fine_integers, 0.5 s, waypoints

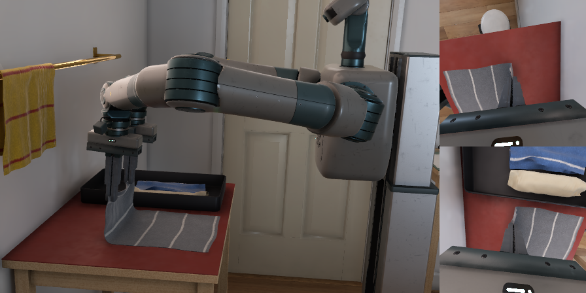R 666 79 116, 8 0 -100, -100 1 -8, 2. L 667 237 117, 8 0 -100, 100 0 8, 2. Base. Camera 275 1408 539, 10 -97 -23, -99 -11 3
66597,7942,11593,-21744,21852,-845,187,66672,23677,11689,21826,21828,898,192,0,0,0

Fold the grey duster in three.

60525,8294,17593,-21638,21692,-1144,0,60600,24029,17689,21707,21698,1184,0,1,-6,-1
